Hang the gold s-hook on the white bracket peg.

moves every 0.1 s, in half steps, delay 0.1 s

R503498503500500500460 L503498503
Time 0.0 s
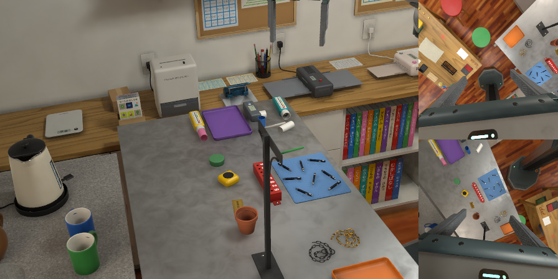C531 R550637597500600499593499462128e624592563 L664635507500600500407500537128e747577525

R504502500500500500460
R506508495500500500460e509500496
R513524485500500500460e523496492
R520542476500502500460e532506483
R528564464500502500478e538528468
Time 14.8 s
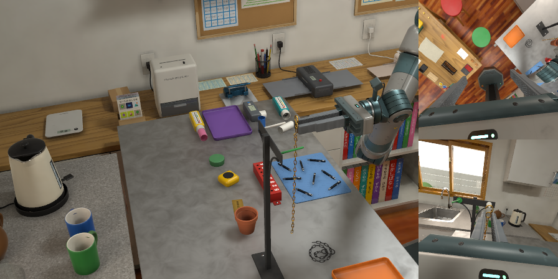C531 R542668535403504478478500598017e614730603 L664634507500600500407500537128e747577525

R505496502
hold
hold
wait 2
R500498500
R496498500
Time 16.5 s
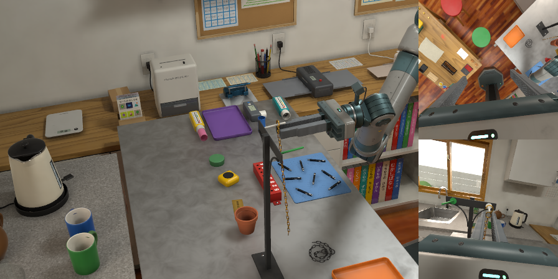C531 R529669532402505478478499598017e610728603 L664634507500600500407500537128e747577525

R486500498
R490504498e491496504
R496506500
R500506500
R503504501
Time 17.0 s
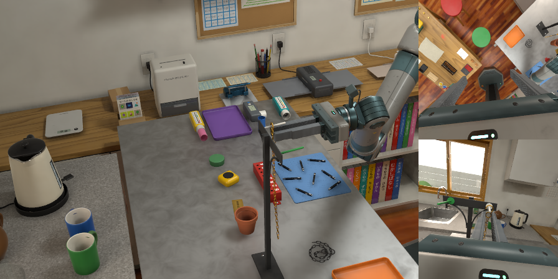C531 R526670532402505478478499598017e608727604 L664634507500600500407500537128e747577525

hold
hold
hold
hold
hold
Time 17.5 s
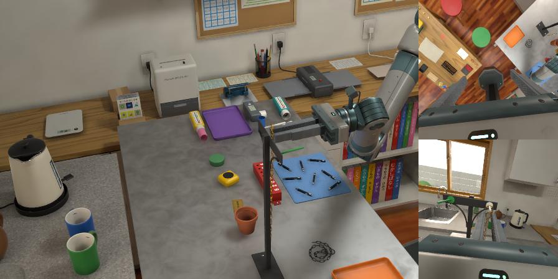C531 R526671532403505478478499598017e608727605 L664634507500600500407500537128e747577525

hold
hold
hold
hold
hold
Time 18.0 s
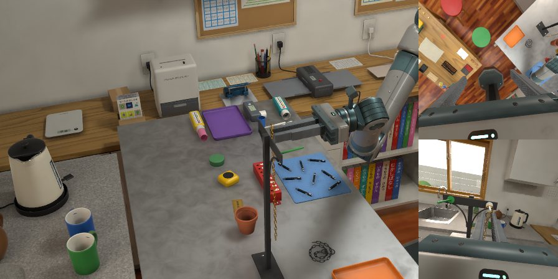C531 R526671532403505478478499598017e608727605 L664634507500600500407500537128e747577525

hold
hold
hold
hold
hold
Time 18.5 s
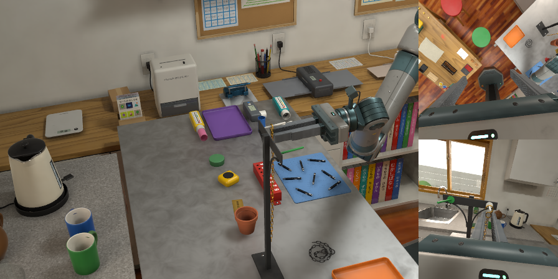C531 R526671532403505478478499598017e608727605 L664634507500600500407500537128e747577525

hold
hold
hold
hold
hold
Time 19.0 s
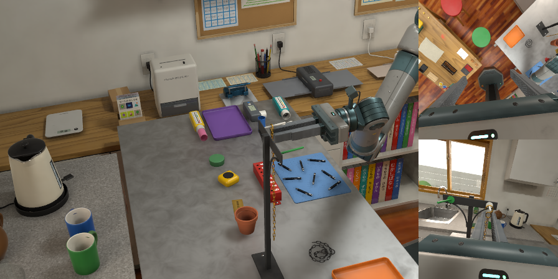C531 R526671532403505478478499598017e608727605 L664634507500600500407500537128e747577525

hold
hold
hold
hold
hold
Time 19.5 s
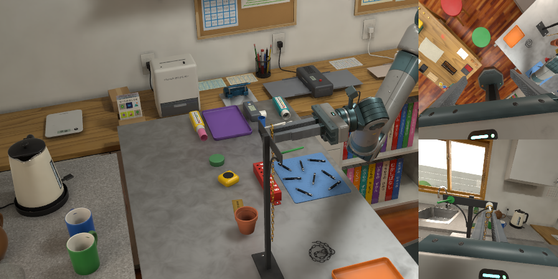C531 R526671532403505478478499598017e608727605 L664634507500600500407500537128e747577525

hold
hold
hold
hold
hold
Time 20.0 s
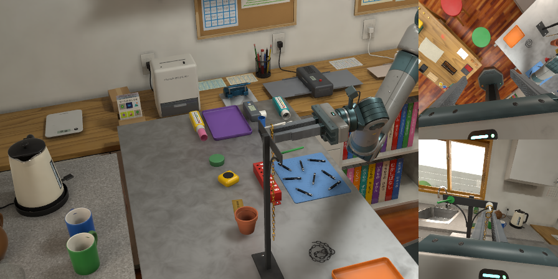C531 R526671532403505478478499598017e608727605 L664634507500600500407500537128e747577525

hold
hold
hold
hold
hold
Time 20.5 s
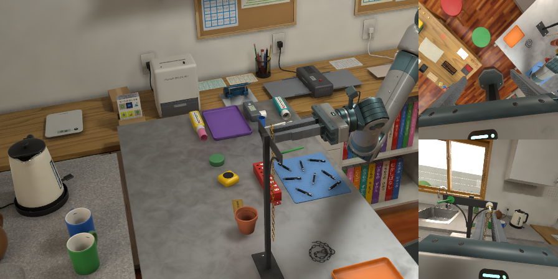C531 R526671532403505478478499598017e608727605 L664634507500600500407500537128e747577525

hold
hold
R503496501500500500538
hold
hold
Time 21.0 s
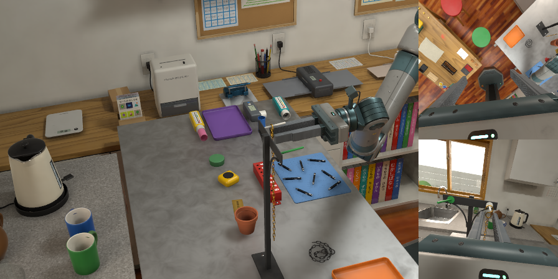C531 R526671532403505478478499598041e608727605 L664634507500600500407500537128e747577525

hold
R508496503
R516496506
R532496508
R551498512
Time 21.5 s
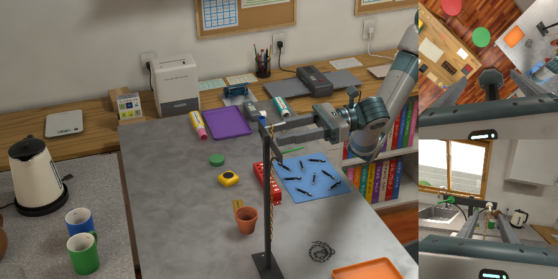C531 R527671532403505478478499598055e608727605 L664634507500600500407500537128e747577525

R574496518
R594496524e541524499
R603496524e545524497
R598496524
R581498521
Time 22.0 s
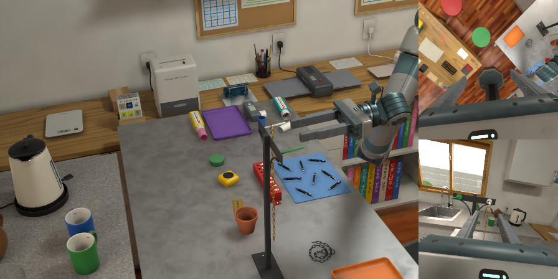C531 R543671536403505478478499597055e615732605 L664634507500600500407500537128e747577525

R559498515
R537498510
hold
hold
hold
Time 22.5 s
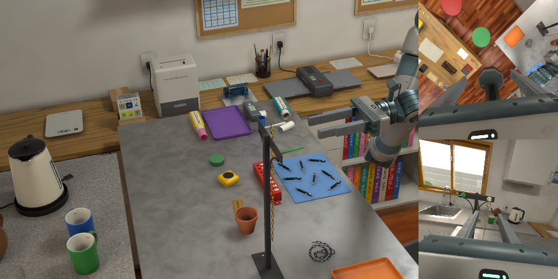C531 R553671538403505478478499598055e621734604 L664634507500600500407500537128e747577525

hold
hold
hold
hold
hold
